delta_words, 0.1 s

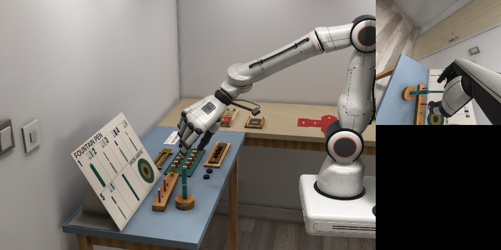R -2 644 1499, -36 90 25, -66 -5 -75, 45, tips 21 21 176, 22 112 178, 9 62 105, -14 57 94, -30 55 85. Base. Camera 863, -1 35 94, 100 3 0

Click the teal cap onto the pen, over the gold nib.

R right 34 up 16 near 2 tipaway 1 tipright 1 open 1m500500500r500500500l500500500 B500500500
